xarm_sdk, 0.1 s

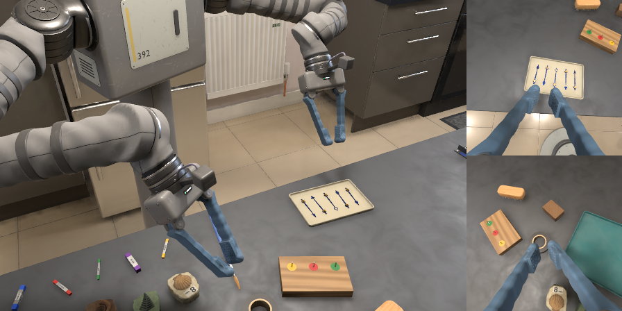R 610 -264 135, 59 16 -79, 26 -97 0, 14. L 524 168 125, 54 -26 -80, -43 -90 0, 17. Camera 904 -542 650, -57 57 -60, 71 71 0
right.set_servo_cartesian([610.3, -263.5, 135.3, -179.7, -37.9, 14.7])
right.set_gripper_position(98)
left.set_servo_cartesian([524.2, 167.8, 124.8, 179.9, -36.8, -25.5])
left.set_gripper_position(116)

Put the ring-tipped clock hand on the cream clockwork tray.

right.set_servo_cartesian([610.4, -263.5, 135.3, -179.8, -37.9, 14.7])
left.set_servo_cartesian([519.1, 175.5, 131.9, 179.8, -36.6, -25.5])
